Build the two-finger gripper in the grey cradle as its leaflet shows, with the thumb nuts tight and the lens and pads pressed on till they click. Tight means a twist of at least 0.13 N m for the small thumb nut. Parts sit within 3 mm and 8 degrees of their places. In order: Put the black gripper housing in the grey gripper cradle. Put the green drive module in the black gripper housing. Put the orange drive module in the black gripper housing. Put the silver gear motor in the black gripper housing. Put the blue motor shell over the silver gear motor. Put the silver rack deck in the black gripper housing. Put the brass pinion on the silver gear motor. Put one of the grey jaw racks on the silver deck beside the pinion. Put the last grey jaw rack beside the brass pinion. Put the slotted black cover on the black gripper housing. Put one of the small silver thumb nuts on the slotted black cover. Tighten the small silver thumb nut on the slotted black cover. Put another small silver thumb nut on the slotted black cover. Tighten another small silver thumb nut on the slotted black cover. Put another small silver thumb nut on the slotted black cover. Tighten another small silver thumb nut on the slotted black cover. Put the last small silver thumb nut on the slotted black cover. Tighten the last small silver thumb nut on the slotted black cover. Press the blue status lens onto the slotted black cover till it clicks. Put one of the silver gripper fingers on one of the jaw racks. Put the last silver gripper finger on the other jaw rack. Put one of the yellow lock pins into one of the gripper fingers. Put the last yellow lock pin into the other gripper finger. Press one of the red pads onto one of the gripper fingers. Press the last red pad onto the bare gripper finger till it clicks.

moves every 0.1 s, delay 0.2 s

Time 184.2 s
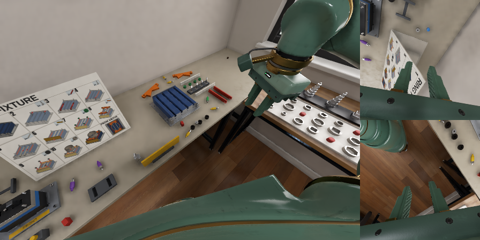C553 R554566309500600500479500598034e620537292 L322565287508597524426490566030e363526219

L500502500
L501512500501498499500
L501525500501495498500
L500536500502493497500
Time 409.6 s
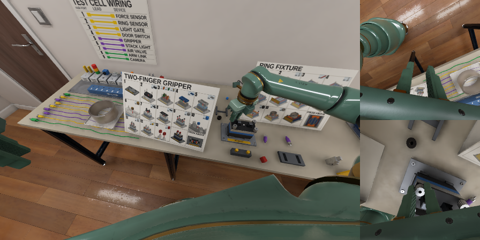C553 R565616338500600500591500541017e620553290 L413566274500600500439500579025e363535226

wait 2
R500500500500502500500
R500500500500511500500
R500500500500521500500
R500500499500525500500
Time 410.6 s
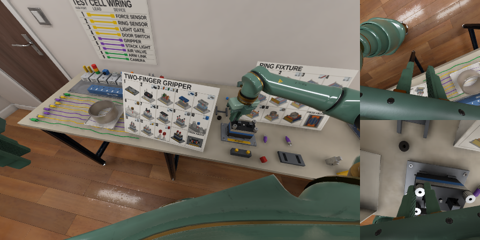C553 R565616338500600500599500514017e620554290 L413566274500600500439500579025e363535226

R500500500501525500500
R500500499500515500500
hold
R500500500500501500500
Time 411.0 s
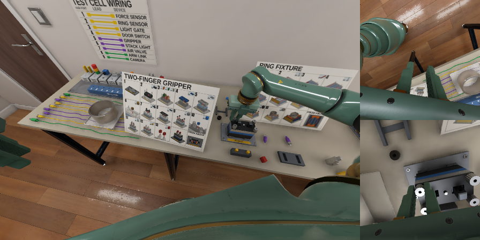C553 R565616338500600500597500475017e620556289 L413566274500600500439500579025e363535226

hold
R500500500500501500515
R500500500500500500508
R500499500500500500500
R500499499
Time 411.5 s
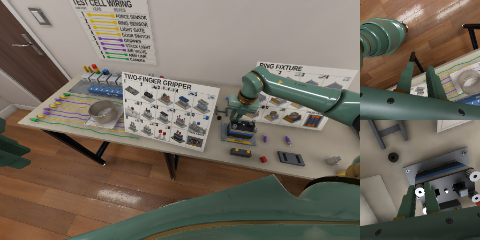C553 R565616338500600500596500471025e620556289 L413566274500600500439500579025e363535227

R500497499
R500486500
R501475500
R506475498500496499500
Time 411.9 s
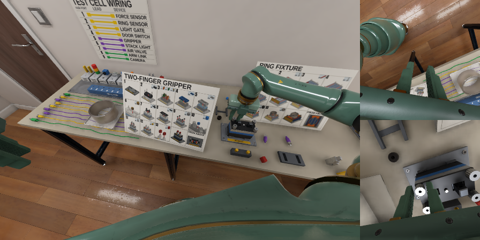C553 R565615338500600500596500471025e620556289 L413566274500600500439500579025e363535226

R512480497499492499504
R523487495498489499500
R532493494498486498500
R536496493499485497497
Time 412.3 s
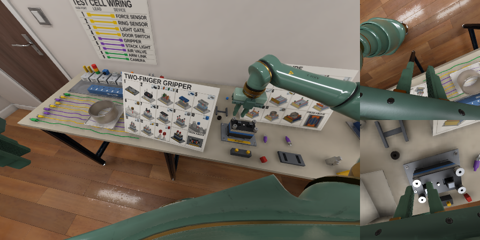C553 R568605337500600500597499477026e622551288 L413566274500600500439500579025e363535226

R536496492499485498500
R536495492498484498500
R535495492498485497500
R530496494499487498500
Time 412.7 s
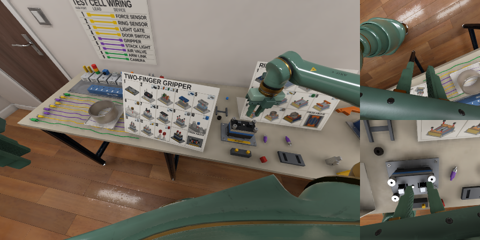C553 R582603334504600499600496499026e628544279 L413566274500600500439500579025e363535226

R523497495499490499500
R513498497500495499504
hold
R500500500500500500497
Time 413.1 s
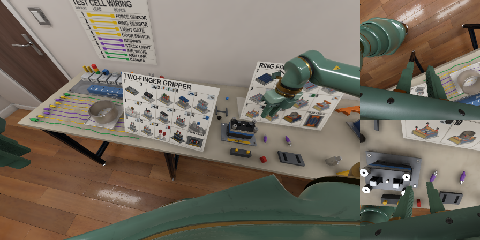C553 R596601331507600498598494519026e631539272 L413566274500600500439500579025e363535226

hold
hold
hold
hold
